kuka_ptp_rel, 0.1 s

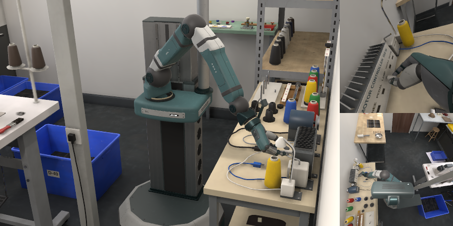R joints -63 36 109 -17 94, 329 604 825, -24 85 -46, 91 4 -41, 1, tips 16 36 124, 16 59 126, 6 45 62. Torso joints 490. Base. Camera 1762 750 1612, -84 -35 -41, -37 93 -4

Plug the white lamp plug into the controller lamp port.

PTP_REL {A1 -0.04, A2 0.31, A3 -0.40, A4 0.13, A5 -0.12}
GRIP(0.0)
